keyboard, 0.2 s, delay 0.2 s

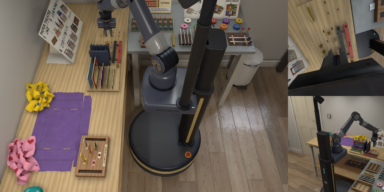R -234 1142 1256, 0 100 -1, 100 0 -1, 22. Base. Camera 1293, 0 83 56, 100 0 0

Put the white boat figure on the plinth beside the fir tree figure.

> f14 w1
